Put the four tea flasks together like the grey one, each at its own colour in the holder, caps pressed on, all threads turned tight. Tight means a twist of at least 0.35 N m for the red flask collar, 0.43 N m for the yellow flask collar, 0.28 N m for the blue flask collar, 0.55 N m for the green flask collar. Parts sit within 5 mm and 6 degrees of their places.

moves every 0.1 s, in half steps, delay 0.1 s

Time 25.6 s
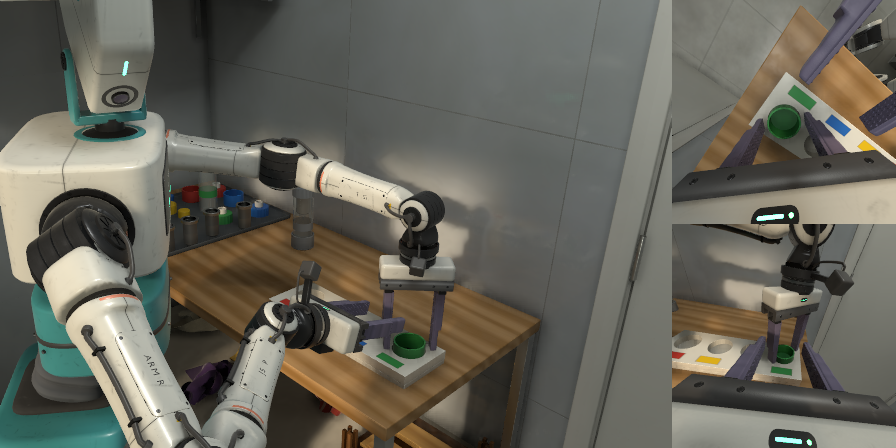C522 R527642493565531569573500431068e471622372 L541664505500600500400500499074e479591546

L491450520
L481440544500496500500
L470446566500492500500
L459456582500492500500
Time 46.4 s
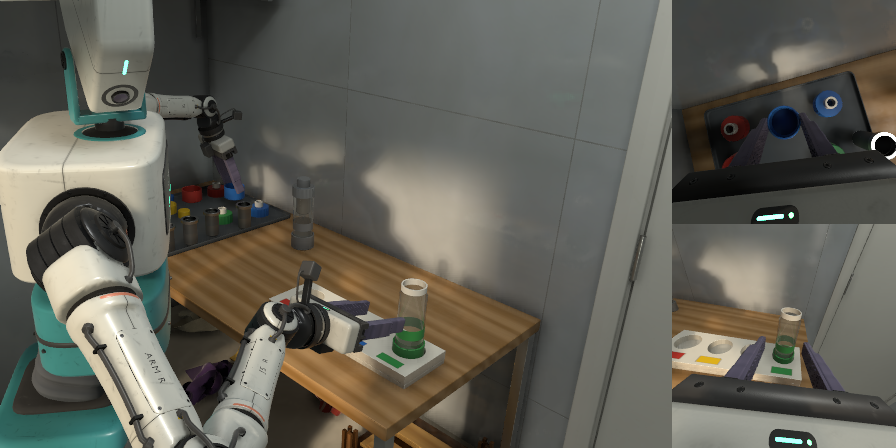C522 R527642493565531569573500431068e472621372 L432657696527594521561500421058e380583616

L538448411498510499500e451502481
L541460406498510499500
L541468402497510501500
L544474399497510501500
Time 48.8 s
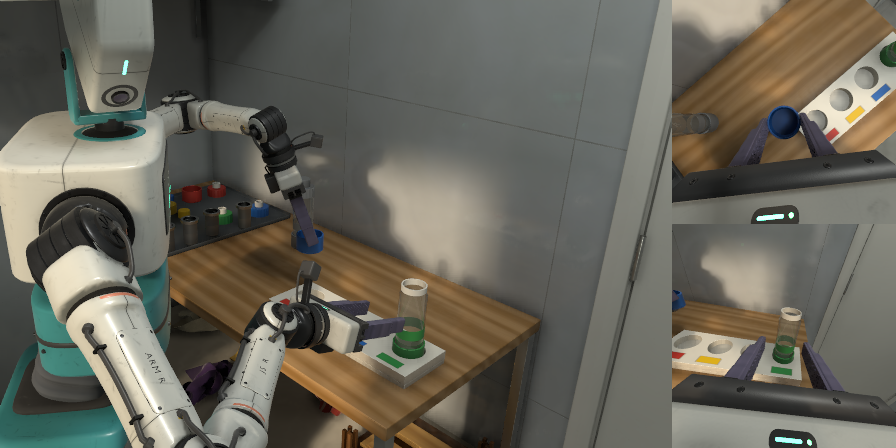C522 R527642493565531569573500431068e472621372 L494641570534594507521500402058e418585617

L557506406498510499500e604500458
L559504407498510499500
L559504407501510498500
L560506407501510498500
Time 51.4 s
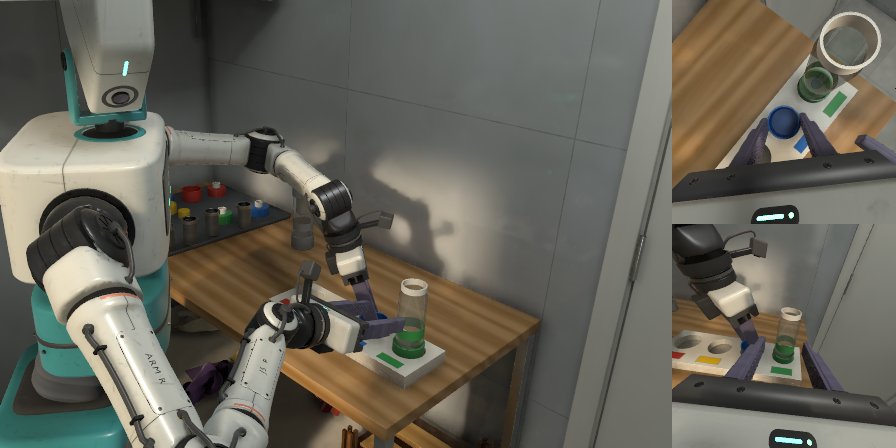C522 R527642493565531569573500431068e472621372 L526663521534594501505500400058e465596585

L498506499
L500502500
hold
hold
L500500500500500500516
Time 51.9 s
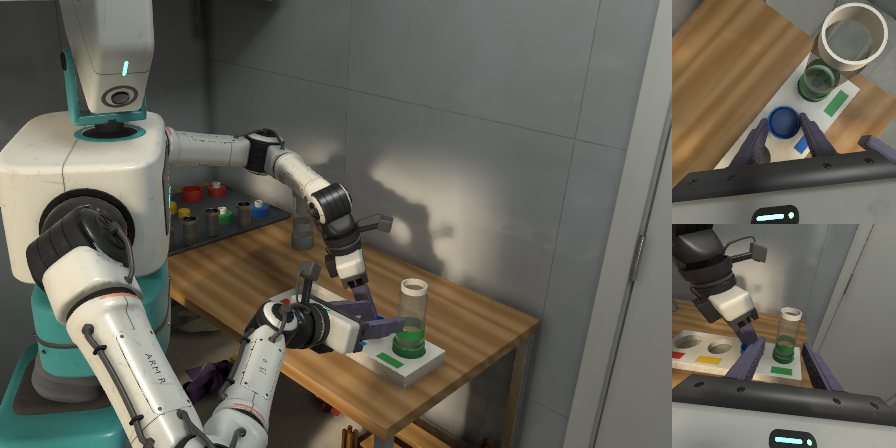C522 R527642493565531569573500431068e472621372 L526664520534594501505500400058e465597584

hold
hold
hold
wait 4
L497474501
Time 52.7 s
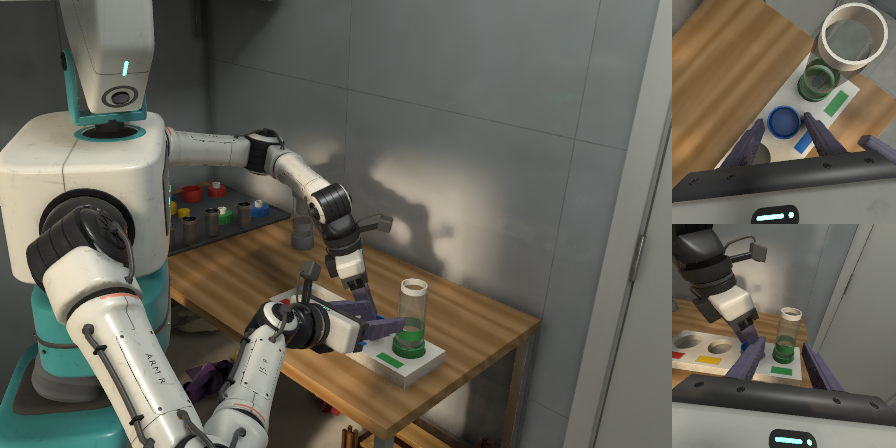C522 R527642493565531569573500431068e472621372 L526664520534594501505500400074e465597584

L493448505502502501500
L482434517501506503500
L467436528500508504500
L450444544500510504500
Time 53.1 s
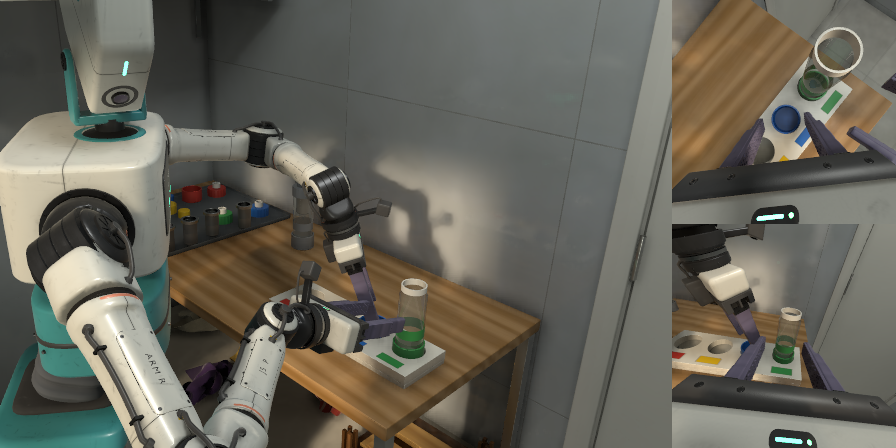C522 R527642493565531569573500431068e472621372 L524655522534594501503500400074e464593587

L432458557500510504500
L422470567500512504500
L415480571501512507500
L413486570501512507500
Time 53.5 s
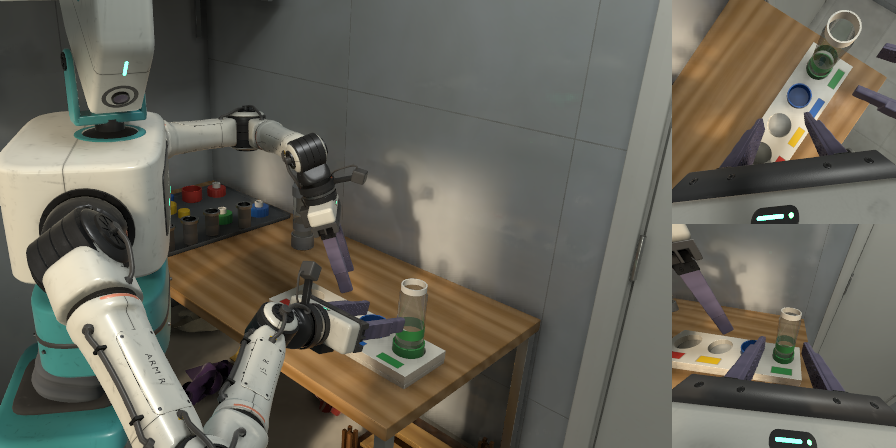C522 R527642493565531569573500431068e472621372 L510645534531595498494500400074e452588600

L413488570501514507500e399484562
L412490571501514507500
L414490572501514507500
L414490572501514507500
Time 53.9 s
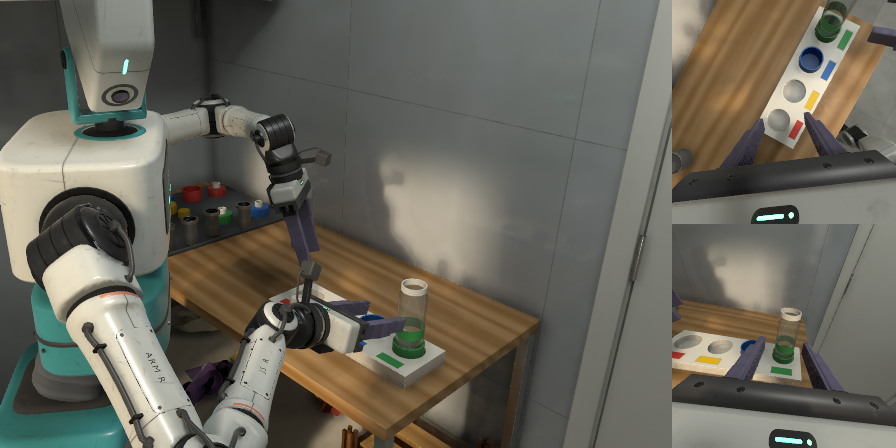C522 R527642493565531569573500431068e472621372 L491641549527596496484500401074e430585614

L412490571502514508500
L412488571502514508500
L413486574501516507500
L413486574502516505500
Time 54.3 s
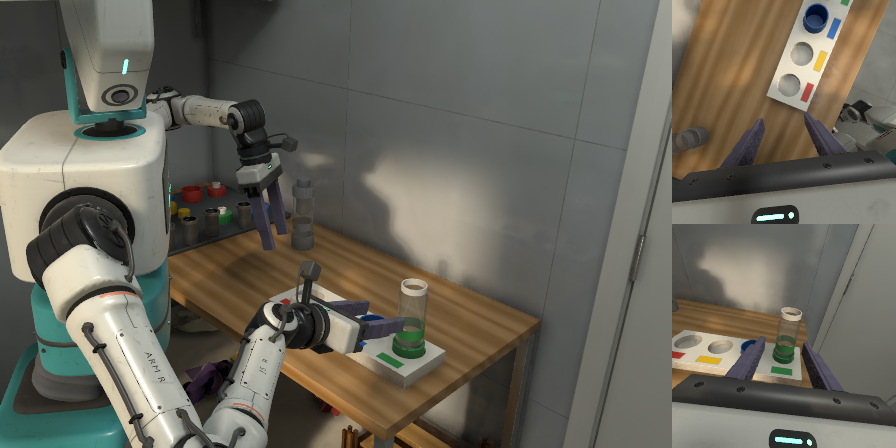C522 R527642493565531569573500431068e472621372 L472639565522597494474500403074e402583619

L414484572503514506500
L414482572502514508500e387500465
L414482572502516508500e394508457
L416484573503516506500
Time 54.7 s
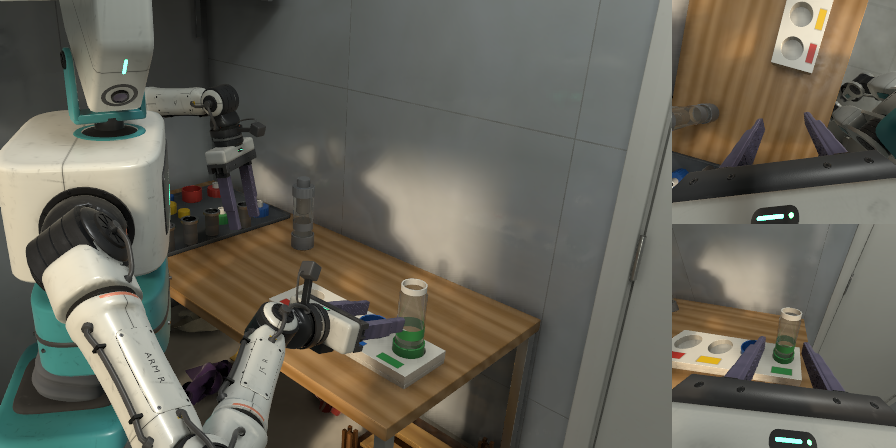C522 R527642493565531569573500431068e472621372 L453635581518598493463500407074e373581614

L416482573503514506500
L415482575503514506500
L417480576505516507500e442508456
L417482576505516507500e451500456
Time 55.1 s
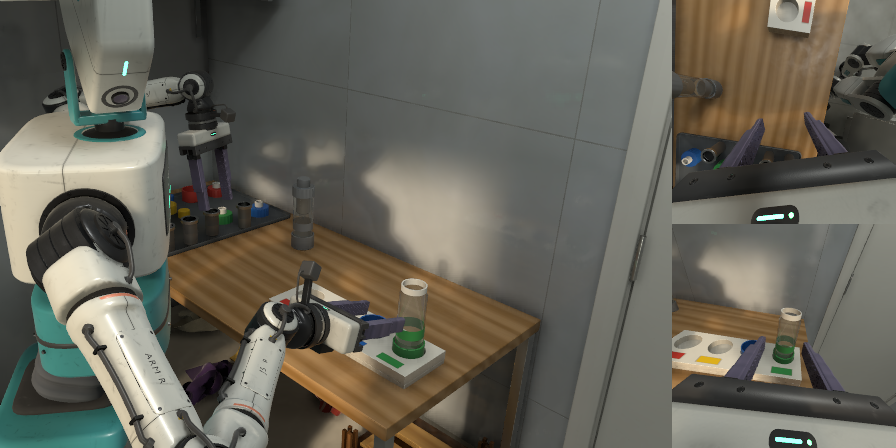C522 R527642493565531569573500431068e472621372 L435631597513599493453500412074e353583602

L417484576503514506500e455472453
L415484575503514506500e461460454
L417484576505516507500
L419488577505514507500
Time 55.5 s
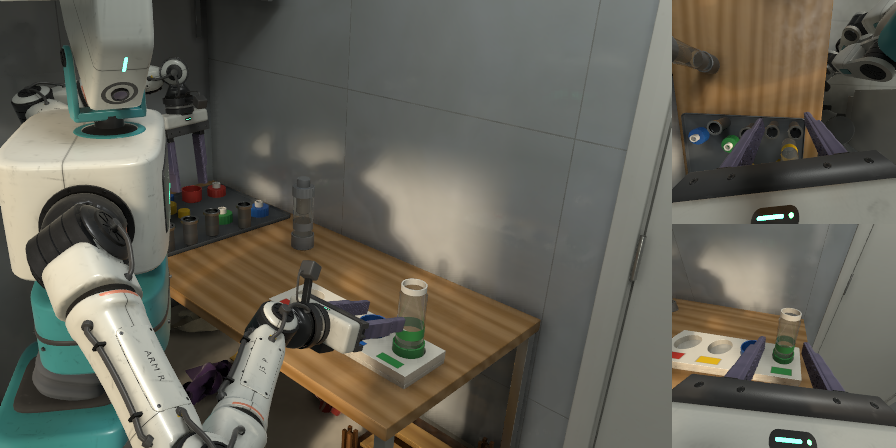C522 R527642493565531569573500431068e472621372 L417627613509599494443500418074e342579592

L419492580504514505500e485474476
L419502580504514505500e490472481
L420510578506514506500
L430522572506512506500
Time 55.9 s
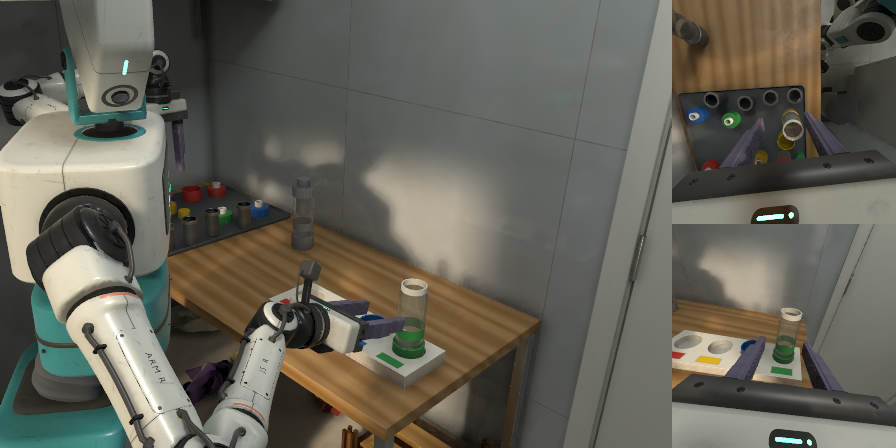C522 R527642493565531569573500431068e472621372 L399626630505600495434500425074e339575586

L439534563504510505500
L450548553504510505500
L461560543504510505500
L473574533504508502500e502522505
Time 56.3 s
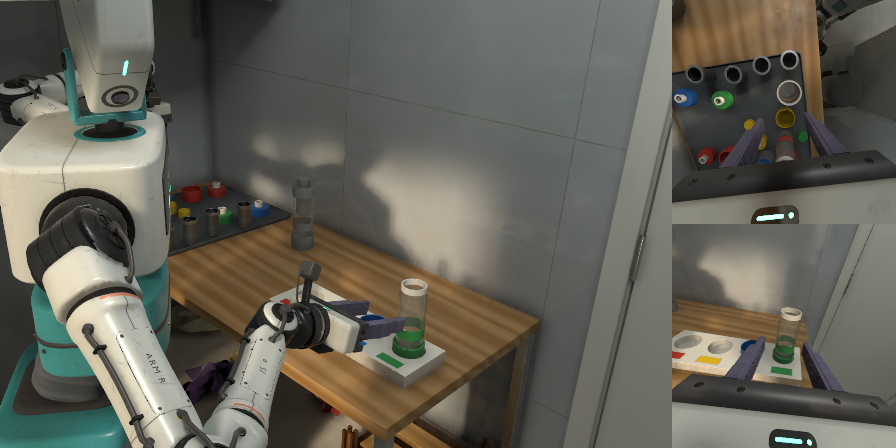C522 R527642493565531569573500431068e472621372 L385633643502600498428500430074e338575586

L481582524504506502500e500530504
L488578514504506502500
L496566507
L499548502
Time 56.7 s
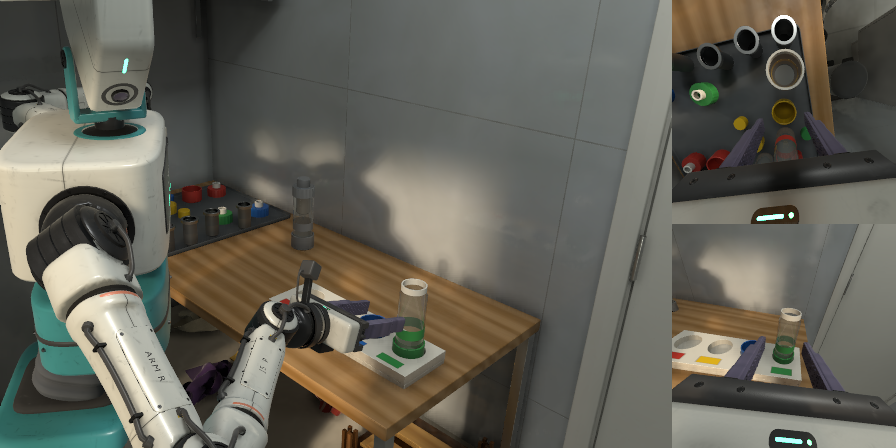C522 R527642493565531569573500431068e472621372 L380649649501600499424500434074e339580587

L500530500502500501500
L500514500
L500504500
hold
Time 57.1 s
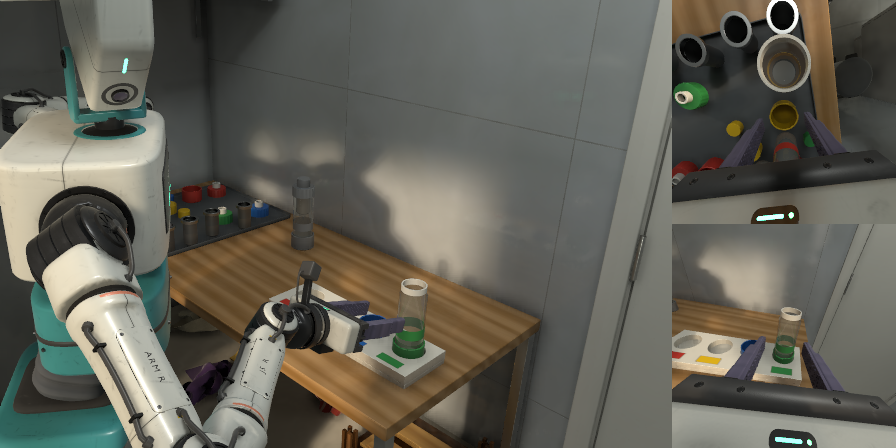C522 R527642493565531569573500431068e472621372 L380657649500600500424500435074e339582587

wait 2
L500514500
L500528500
L500532500e502516501
L500528500
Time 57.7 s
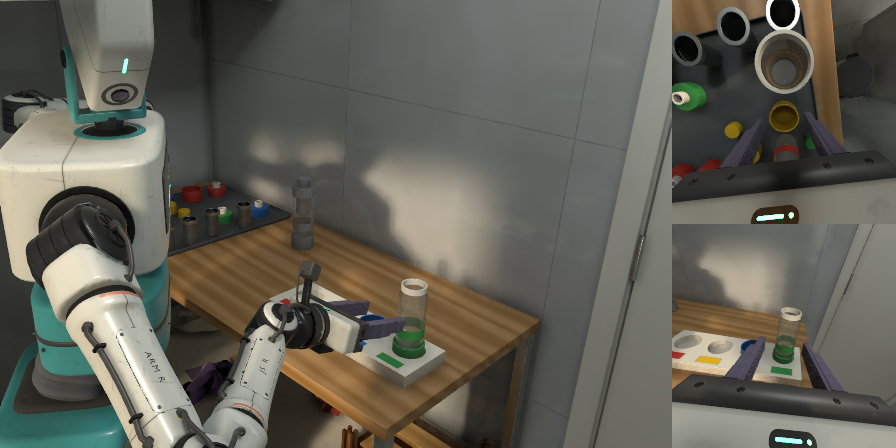C522 R527642493565531569573500431068e472621372 L380660649500600500424500435074e339582587

L500522500
L500516500
hold
L500502500
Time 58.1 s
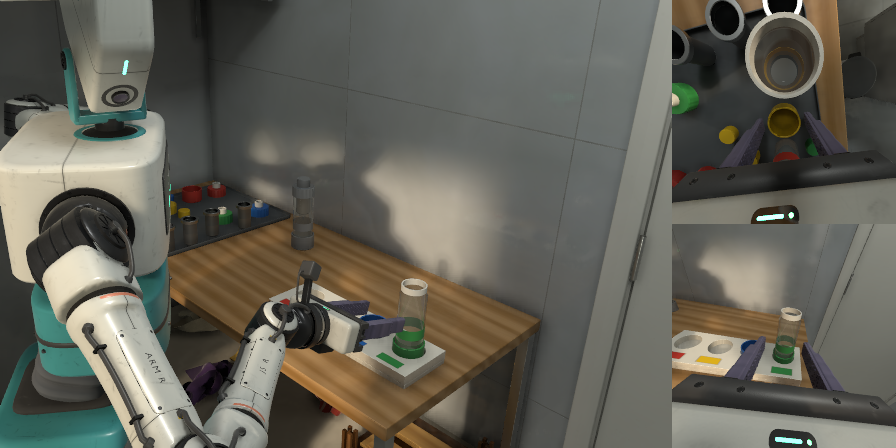C522 R527642493565531569573500431068e472621372 L380665649500600500424500435074e339585588

L500500500500500500473
hold
hold
hold
hold
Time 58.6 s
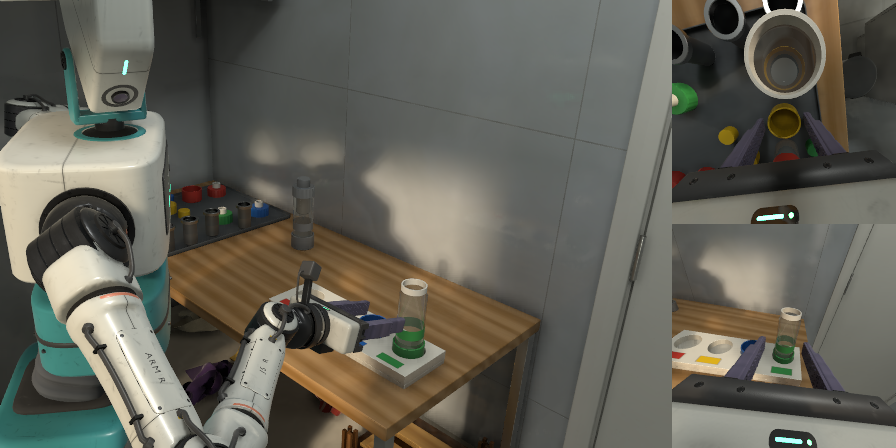C522 R527642493565531569573500431068e472621372 L380665649500600500424500435062e339585588

hold
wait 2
L502474501
L506446501
L517428502e504484505
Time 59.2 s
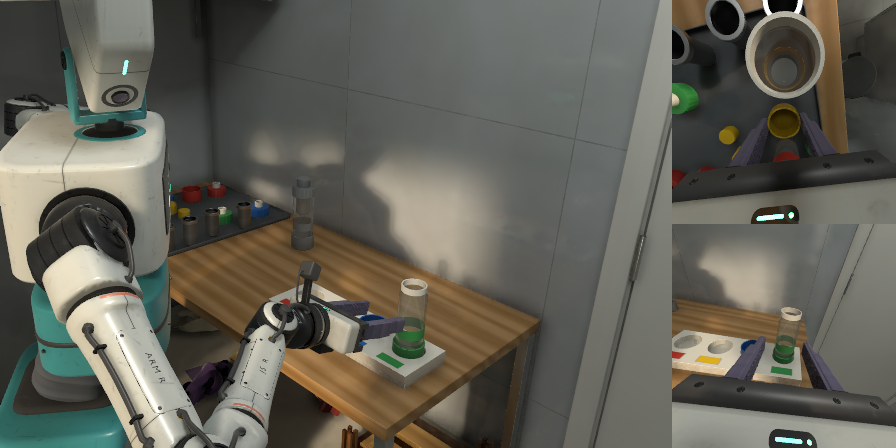C522 R527642493565531569573500431068e472621372 L380663649500600500424500435058e339584588

L534422504e512486515
L559424504e522486527
L579432501
L591448494
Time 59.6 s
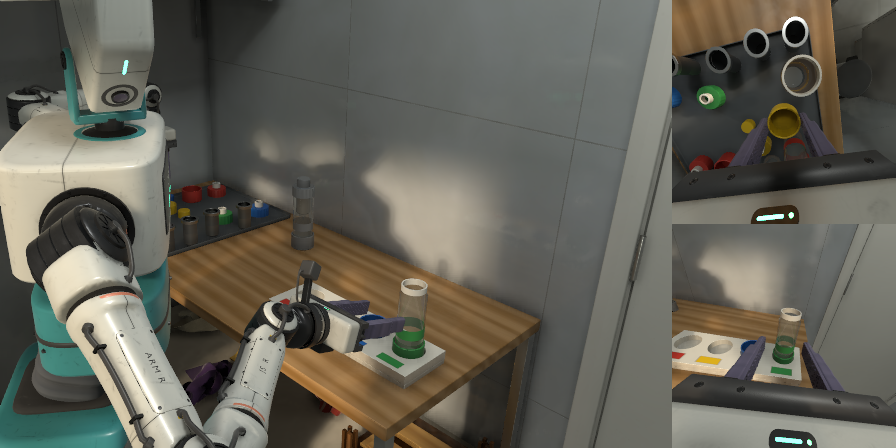C522 R527642493565531569573500431068e472621372 L388647650500600500424500435058e342580591

L597460488
L600468478e546498542
L602474470e548506541
L601480463e549508540
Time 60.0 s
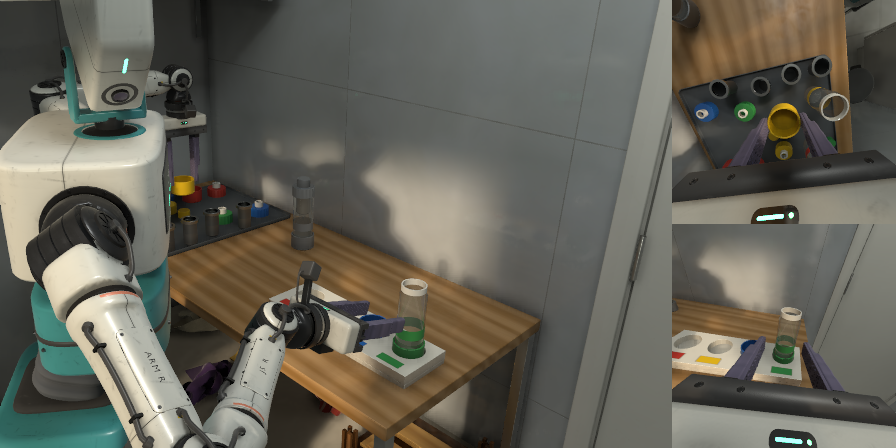C522 R527642493565531569573500431068e472621372 L409637647500600500424500435058e351578600

L599486455
L594490446
L591494439
L586496435
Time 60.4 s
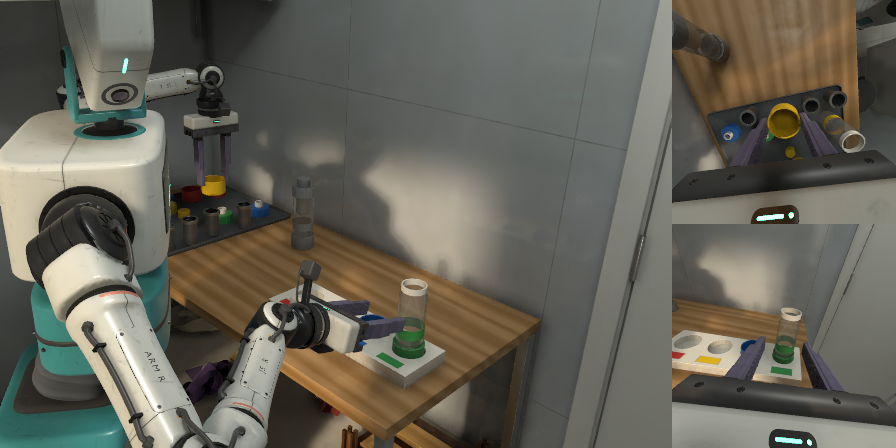C522 R527642493565531569573500431068e472621372 L430634637500600500424500435058e362579608

L582498430
L578500426
L576502420
L573504418
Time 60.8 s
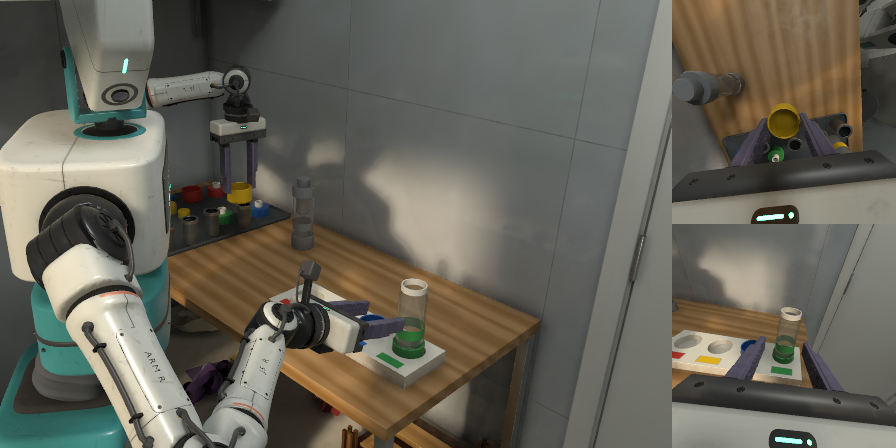C522 R527642493565531569573500431068e472621372 L448633622500600500424500435058e375580614

L571504418
L568504414
L565506412
L561506410
